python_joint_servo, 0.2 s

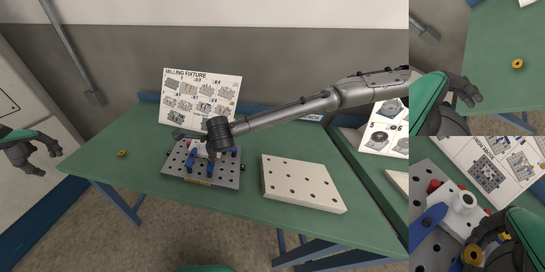R joints 120 27 -122 120 61 -69 108, 457 -42 87, -1 0 -100, 99 -13 -1, 23, tips 14 27 124, 24 65 125, 6 65 125, -10 40 61, -21 40 55. L joints 135 115 -114 132 68 -77 30, 378 420 171, 0 0 -100, -98 -18 0, 50, tips 15 -15 125, 23 -79 126, 6 -79 125, -10 -40 66, -21 -39 60. Torso joints 270. Base. Head -2 35. Camera 131 -3 472, 75 -2 -66, -3 -100 0
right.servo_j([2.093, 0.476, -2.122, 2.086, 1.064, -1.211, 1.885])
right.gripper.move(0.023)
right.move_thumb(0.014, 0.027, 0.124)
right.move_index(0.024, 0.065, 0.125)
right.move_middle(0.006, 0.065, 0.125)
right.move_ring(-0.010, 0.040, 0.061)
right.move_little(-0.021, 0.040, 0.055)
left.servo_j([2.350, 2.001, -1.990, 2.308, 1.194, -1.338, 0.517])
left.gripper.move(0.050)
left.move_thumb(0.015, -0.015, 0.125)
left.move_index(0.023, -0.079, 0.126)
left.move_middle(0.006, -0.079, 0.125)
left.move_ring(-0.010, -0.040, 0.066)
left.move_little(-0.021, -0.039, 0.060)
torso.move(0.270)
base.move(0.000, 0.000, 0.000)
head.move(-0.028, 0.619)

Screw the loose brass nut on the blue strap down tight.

right.servo_j([2.085, 0.416, -2.108, 2.047, 1.124, -1.307, 2.022])
right.gripper.move(0.008)
right.move_thumb(0.021, 0.070, 0.103)
right.move_index(0.021, 0.043, 0.116)
right.move_middle(0.005, 0.045, 0.115)
right.move_ring(-0.010, 0.040, 0.059)
right.move_little(-0.021, 0.040, 0.053)
left.servo_j([2.350, 2.003, -1.989, 2.308, 1.194, -1.338, 0.516])
left.move_thumb(0.015, -0.014, 0.125)
left.move_middle(0.006, -0.080, 0.126)
